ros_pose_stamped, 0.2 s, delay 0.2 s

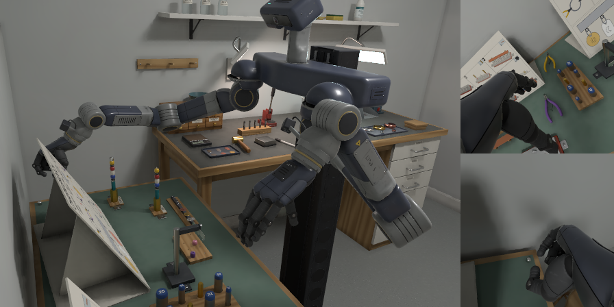R 732 -273 93, 19 27 -94, 82 -58 0, 9, tips 18 30 106, 18 64 108, 7 43 74, -10 40 66, -22 39 60. L 383 420 232, 0 0 -100, -100 0 0, 96, tips 15 12 123, 21 -106 124, 4 -106 125, -13 -107 122, -28 -104 102. Base. Camera 753 922 617, -45 -82 -36, -88 47 5
right_pose: {position: {x: 0.7320, y: -0.2727, z: 0.0935}, orientation: {x: -0.875, y: -0.453, z: -0.150, w: 0.076}}
right_gripper: {position: 0.0087}
right_thumb: {thumb_x: 0.0177, thumb_y: 0.0300, thumb_z: 0.1064}
right_index: {index_x: 0.0177, index_y: 0.0642, index_z: 0.1078}
right_middle: {middle_x: 0.0067, middle_y: 0.0432, middle_z: 0.0738}
right_ring: {ring_x: -0.0097, ring_y: 0.0401, ring_z: 0.0658}
right_little: {little_x: -0.0216, little_y: 0.0393, little_z: 0.0595}
left_pose: {position: {x: 0.3829, y: 0.4205, z: 0.2323}, orientation: {x: 0.707, y: -0.707, z: 0.000, w: 0.001}}
left_gripper: {position: 0.0960}
left_thumb: {thumb_x: 0.0151, thumb_y: 0.0120, thumb_z: 0.1231}
left_index: {index_x: 0.0211, index_y: -0.1057, index_z: 0.1242}
left_middle: {middle_x: 0.0040, middle_y: -0.1062, middle_z: 0.1253}
left_ring: {ring_x: -0.0125, ring_y: -0.1069, ring_z: 0.1215}
left_little: {little_x: -0.0281, little_y: -0.1044, little_z: 0.1022}
base: {forward: 0.0000, left: 0.0000, turn_left: 0.000}

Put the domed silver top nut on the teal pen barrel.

right_pose: {position: {x: 0.7722, y: -0.2860, z: 0.0466}, orientation: {x: -0.903, y: -0.377, z: -0.192, w: 0.080}}
right_thumb: {thumb_x: 0.0174, thumb_y: 0.0299, thumb_z: 0.1064}
right_index: {index_x: 0.0177, index_y: 0.0637, index_z: 0.1073}
right_middle: {middle_x: 0.0066, middle_y: 0.0440, middle_z: 0.0731}
right_ring: {ring_x: -0.0097, ring_y: 0.0399, ring_z: 0.0652}
right_little: {little_x: -0.0214, little_y: 0.0393, little_z: 0.0596}
left_pose: {position: {x: 0.3830, y: 0.4206, z: 0.2321}, orientation: {x: 0.707, y: -0.707, z: 0.000, w: 0.001}}
base: {forward: -0.0001, left: 0.0001, turn_left: 0.000}
